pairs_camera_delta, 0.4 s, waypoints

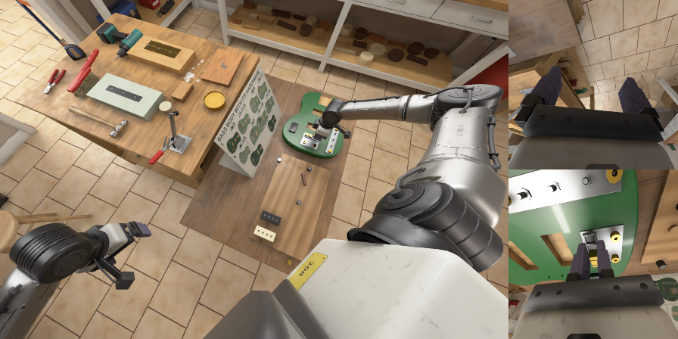R 314 -166 828, 0 35 94, -39 86 -32, 15. L -338 198 451, 0 34 94, -75 62 -23, 94. Base. Camera 807, 0 -34 -94

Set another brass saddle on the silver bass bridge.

R: position x=+1 y=+0 z=+7 rotation rx=+0.5 ry=+0.3 rz=+0.2 grip=-15 | L: position x=+0 y=+0 z=+0 | base forward=+0 left=+0 turn_left=+0.0
